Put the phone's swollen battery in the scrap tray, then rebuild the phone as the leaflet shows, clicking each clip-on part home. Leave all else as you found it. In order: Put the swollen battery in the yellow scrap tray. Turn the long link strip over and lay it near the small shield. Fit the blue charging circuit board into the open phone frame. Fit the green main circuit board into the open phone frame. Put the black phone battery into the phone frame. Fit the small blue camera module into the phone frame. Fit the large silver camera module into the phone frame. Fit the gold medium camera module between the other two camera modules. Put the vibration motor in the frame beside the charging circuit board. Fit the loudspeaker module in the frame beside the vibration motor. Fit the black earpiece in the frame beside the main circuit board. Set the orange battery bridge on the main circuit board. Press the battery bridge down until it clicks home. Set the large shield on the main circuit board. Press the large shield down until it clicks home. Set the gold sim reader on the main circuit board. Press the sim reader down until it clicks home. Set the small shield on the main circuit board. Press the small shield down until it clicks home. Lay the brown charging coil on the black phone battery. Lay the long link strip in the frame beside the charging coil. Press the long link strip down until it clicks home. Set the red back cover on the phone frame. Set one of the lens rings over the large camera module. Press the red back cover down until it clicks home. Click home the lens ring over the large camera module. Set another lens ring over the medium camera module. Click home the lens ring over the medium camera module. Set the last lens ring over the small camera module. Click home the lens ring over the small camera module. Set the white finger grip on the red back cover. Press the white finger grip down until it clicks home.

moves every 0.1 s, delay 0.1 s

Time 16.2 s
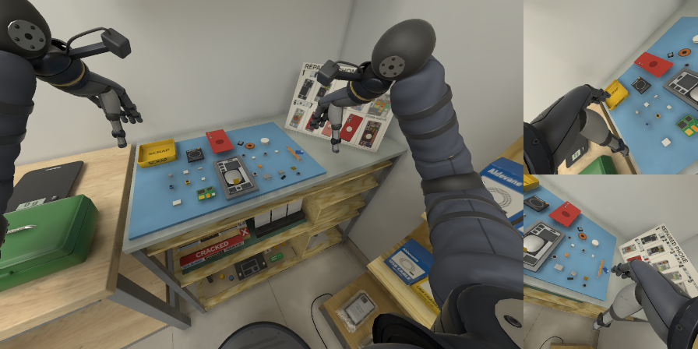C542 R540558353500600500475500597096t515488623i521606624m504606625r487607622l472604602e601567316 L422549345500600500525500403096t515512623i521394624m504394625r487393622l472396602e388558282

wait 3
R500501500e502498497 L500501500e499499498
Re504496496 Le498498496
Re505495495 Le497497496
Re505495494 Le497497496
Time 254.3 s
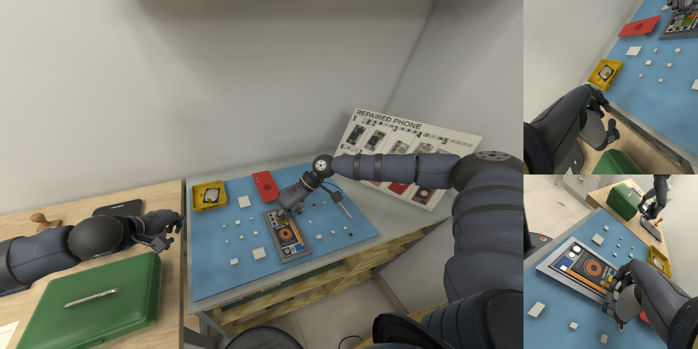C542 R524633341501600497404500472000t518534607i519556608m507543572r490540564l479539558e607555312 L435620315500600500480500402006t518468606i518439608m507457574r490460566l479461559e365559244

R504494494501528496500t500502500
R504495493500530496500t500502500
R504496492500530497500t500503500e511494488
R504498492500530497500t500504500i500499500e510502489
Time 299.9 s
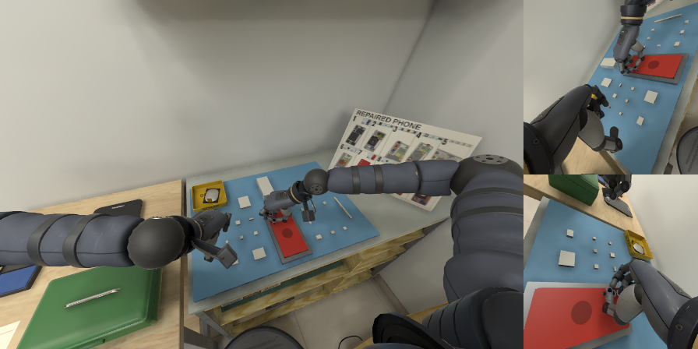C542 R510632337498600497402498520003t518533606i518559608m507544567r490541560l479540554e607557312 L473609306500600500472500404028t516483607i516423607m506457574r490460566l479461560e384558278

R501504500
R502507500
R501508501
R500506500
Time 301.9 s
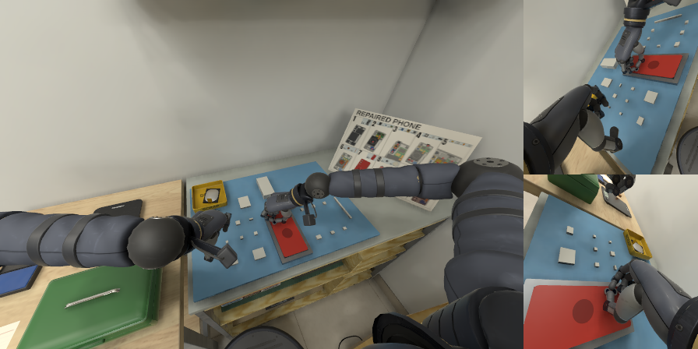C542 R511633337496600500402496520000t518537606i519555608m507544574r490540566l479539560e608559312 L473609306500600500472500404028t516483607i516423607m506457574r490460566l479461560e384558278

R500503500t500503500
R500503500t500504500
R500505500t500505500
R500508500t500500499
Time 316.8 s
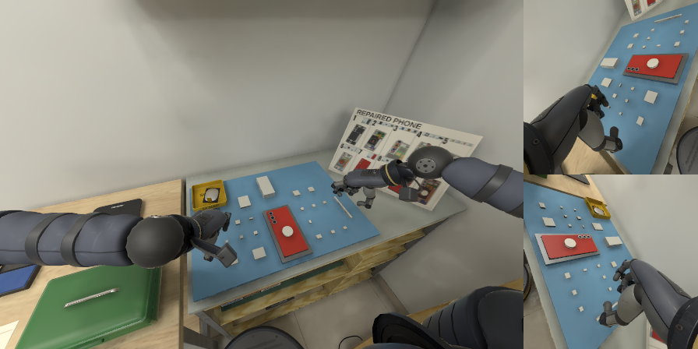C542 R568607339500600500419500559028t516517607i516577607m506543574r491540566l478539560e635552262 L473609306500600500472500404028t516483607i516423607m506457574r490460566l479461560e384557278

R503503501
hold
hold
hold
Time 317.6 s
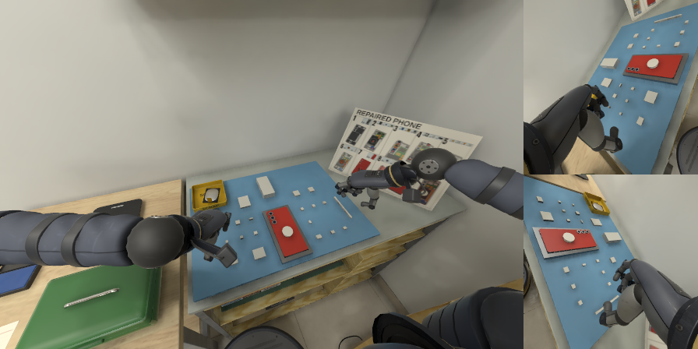C542 R572609340501600500420501560028t516517607i516577607m506543574r491540566l478539560e635552261 L473609306500600500472500404028t516483607i516423607m506457574r490460566l479461560e384557278

hold
hold
hold
hold
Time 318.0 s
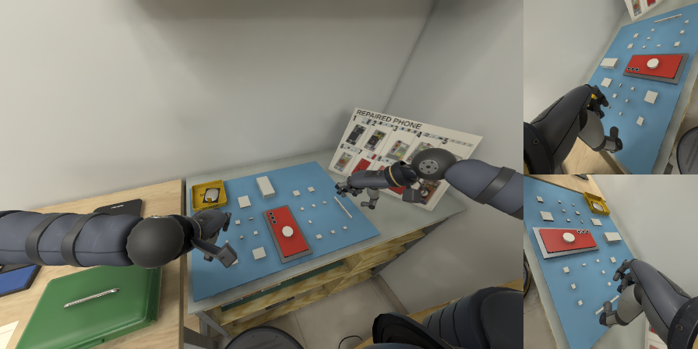C542 R572609340501600500420501560028t516517607i516577607m506543574r491540566l478539560e635552261 L473609306500600500472500404028t516483607i516423607m506457574r490460566l479461560e384557278

done
